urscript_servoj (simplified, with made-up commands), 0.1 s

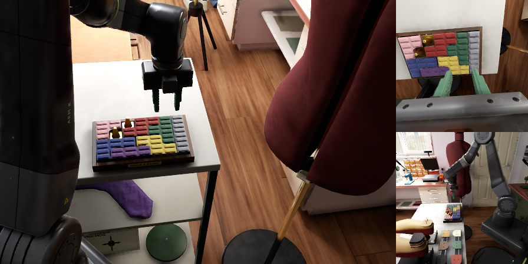R joints -23 32 93 0 55 -27, 503 114 150, 0 0 -100, 76 -65 0, 39. Torso joints 452. Base. Camera -17 -338 798, 57 38 -73, 62 -78 7
servoj([-0.3957, 0.5626, 1.6249, -0.0007, 0.9553, -0.4710])
rq_move(165)
set_torso([0.452])
set_base([0.000, 0.000, 0.0000])

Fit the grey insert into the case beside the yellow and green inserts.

servoj([-0.4202, 0.5276, 1.6455, 0.0012, 0.9715, -0.4473])
set_base([0.000, 0.000, -0.0001])
